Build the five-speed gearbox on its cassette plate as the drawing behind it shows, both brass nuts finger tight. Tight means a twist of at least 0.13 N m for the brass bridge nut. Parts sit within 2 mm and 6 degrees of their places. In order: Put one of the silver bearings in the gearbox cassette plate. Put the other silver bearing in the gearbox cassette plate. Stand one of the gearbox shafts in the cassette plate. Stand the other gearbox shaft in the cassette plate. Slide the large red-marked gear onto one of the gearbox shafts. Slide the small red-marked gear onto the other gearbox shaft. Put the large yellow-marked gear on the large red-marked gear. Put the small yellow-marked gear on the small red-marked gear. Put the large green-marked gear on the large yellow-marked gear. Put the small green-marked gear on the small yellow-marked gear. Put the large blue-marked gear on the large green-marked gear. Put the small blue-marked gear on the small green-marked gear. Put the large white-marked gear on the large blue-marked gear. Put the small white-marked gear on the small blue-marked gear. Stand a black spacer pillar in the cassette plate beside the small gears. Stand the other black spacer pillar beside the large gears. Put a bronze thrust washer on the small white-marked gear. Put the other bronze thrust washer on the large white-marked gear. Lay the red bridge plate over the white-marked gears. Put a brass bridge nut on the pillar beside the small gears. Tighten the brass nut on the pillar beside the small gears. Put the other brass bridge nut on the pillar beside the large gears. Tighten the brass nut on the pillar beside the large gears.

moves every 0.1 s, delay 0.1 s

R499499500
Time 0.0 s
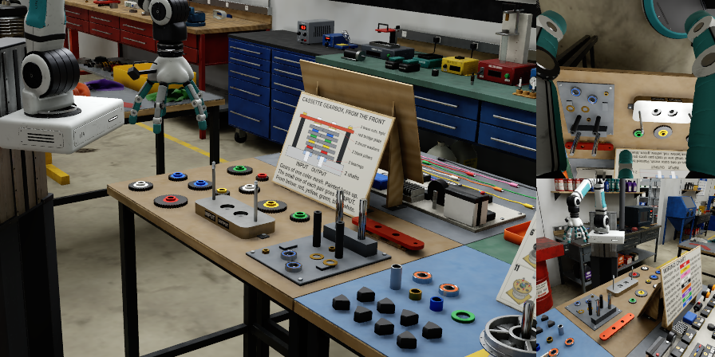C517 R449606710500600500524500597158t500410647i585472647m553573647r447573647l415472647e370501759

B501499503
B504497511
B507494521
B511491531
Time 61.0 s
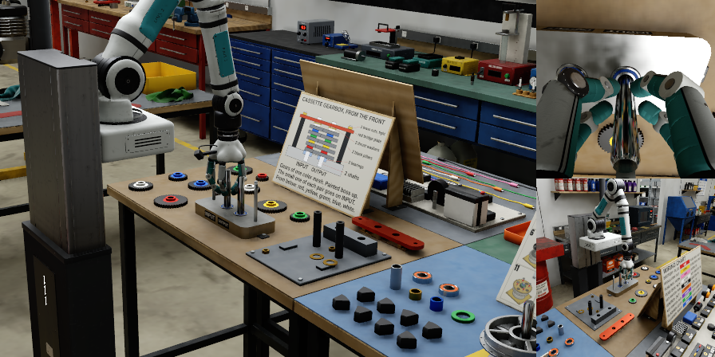C517 R476678799500600500526501597031t500475646i522493646m514519646r486519646l477493646e452518781

R500499499
hold
Rl501500500
hold
R500498498t500498500i501500501m501501500r499501501l499500501
R500492498t500494500i505498501m503504500r497504501l495499501
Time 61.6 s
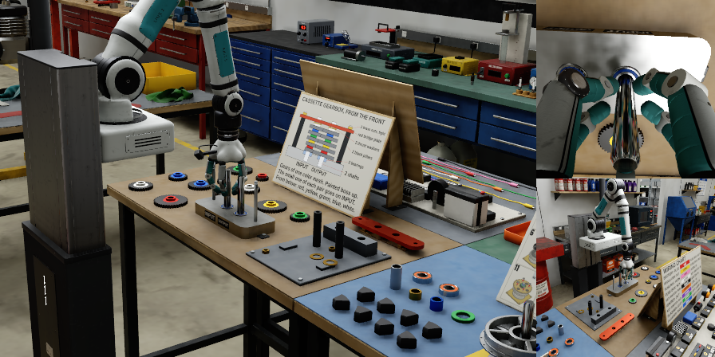C517 R476678799500600500526501597033t500476647i524492646m515520647r485520646l477492646e452518781

R499484499t500491500i508497500m505507500r495507500l492498500
R499475499t500490500i510497500m506509500r494508500l490497500
R500469499t500489500i511497500m507510500r493509500l489496500
R500464499t500489500i511496500m507510500r493509500l488496500
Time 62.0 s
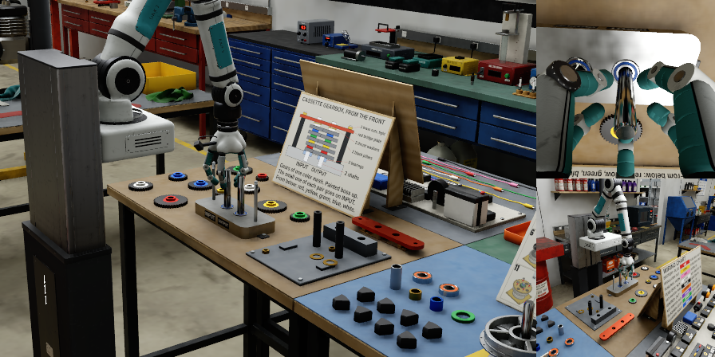C517 R476670799500600500526500597052t500465647i532490647m520527647r480527647l468490647e447514777

R499462499t500489500i511496500m507510500r493510500l488496500
R496465501t500489500i511496500m507509500r493510500l489496500
R492471505t500489500i511496500m507509500r493510500l489496500
R487480511500501500500t500489500i511496500m507509500r493510500l489496500
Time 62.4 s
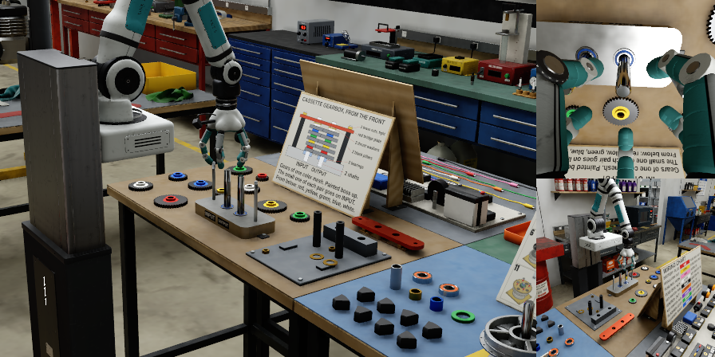C517 R475655800500600500526500596080t500451647i545485647m528539647r472539647l455485647e434506768

R482489517t500489500i512496500m507510500r493510500l489496500
R477498523500502501500t500490500i511497500m506509500r494509500l489497500
R473504526500502501500
R471508525500502500500
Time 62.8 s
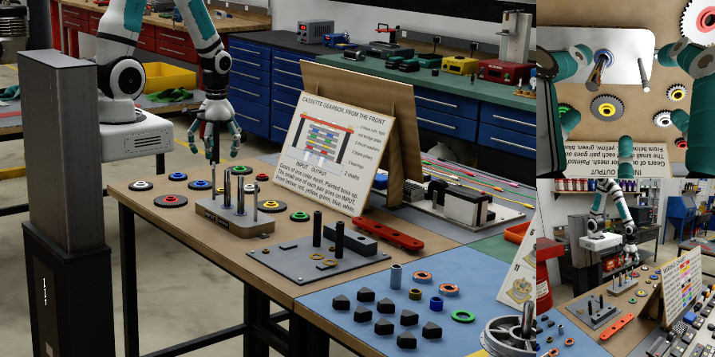C517 R466651809500600499529501596107t500438647i558481647m536549647r464550647l442481647e427504767

R469510523501502500500
R468511521501502501500
R467511520501502501500
R466512518
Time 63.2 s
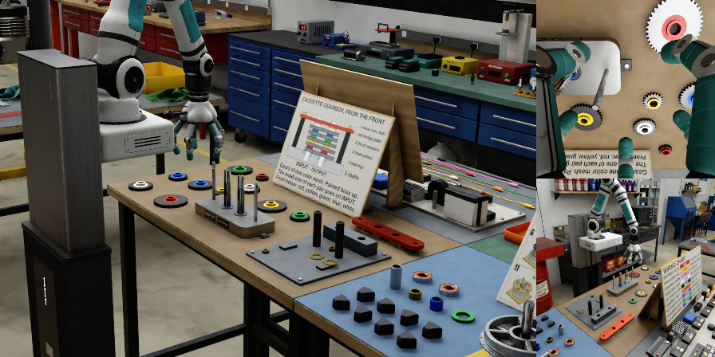C517 R453656819500600499532501595111t500436647i561480647m537551647r463552647l439480647e425505774

R466514516501502500500
R467518513
R470522511501502501500
R476527508
